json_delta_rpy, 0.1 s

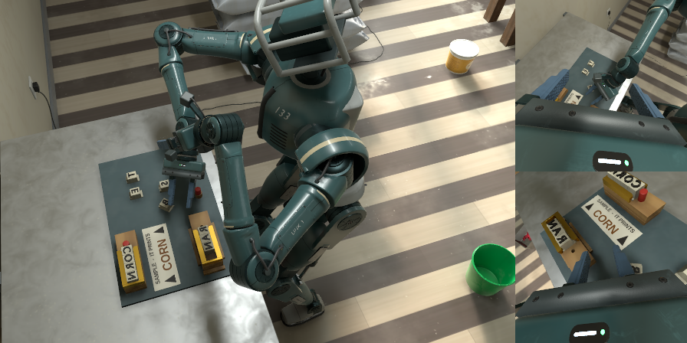R 413 53 83, 35 68 -65, 89 -46 0, 42. L 372 50 349, 36 -65 -67, -92 -37 -13, 110. Base. Camera 440 861 1231, -19 -58 -79, -95 30 0

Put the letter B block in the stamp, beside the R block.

{"right": {"position": {"x": 5.4, "y": -11.1, "z": -1.9}, "rotation": {"roll": 0.2, "pitch": -0.5, "yaw": -4.0}}}
